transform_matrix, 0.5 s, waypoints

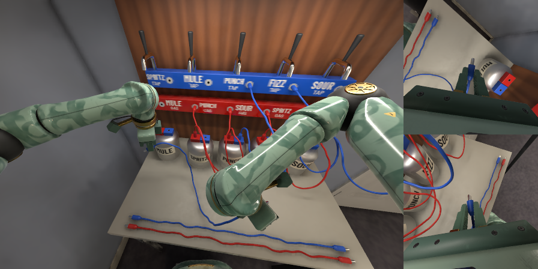R 269 -168 208, 15 -54 -83, -90 -42 10, 15. L 474 185 234, 8 15 -99, 96 26 12, 15. Base. Camera 136 -1 615, 72 -1 -69, -2 -100 0
right matrix: 0.402 -0.903 0.153 0.269 -0.733 -0.417 -0.538 -0.168 0.550 0.104 -0.829 0.208; gripper: 0.015
left matrix: -0.277 0.958 0.078 0.474 0.953 0.263 0.148 0.185 0.121 0.116 -0.986 0.234; gripper: 0.015
base: 0.000 0.000 0.000

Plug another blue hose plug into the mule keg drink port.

right matrix: 0.605 -0.736 0.304 0.339 -0.660 -0.677 -0.326 -0.088 0.446 -0.004 -0.895 0.299; gripper: 0.000
left matrix: -0.353 0.920 0.167 0.527 0.906 0.381 -0.184 0.185 -0.233 0.086 -0.969 0.278; gripper: 0.000
